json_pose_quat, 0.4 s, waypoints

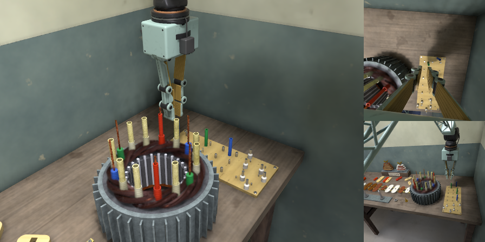R 943 -242 146, -1 1 -100, -6 -100 -1, 19. Camera 467 335 565, 52 -67 -52, -79 -61 -1
{"arm": {"position": [0.943, -0.242, 0.146], "rotation": [0.006, -0.999, 0.031, 0.007], "gripper": 0.019}}

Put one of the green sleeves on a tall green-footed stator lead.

{"arm": {"position": [0.951, -0.259, 0.084], "rotation": [0.002, -0.999, 0.043, 0.000]}}
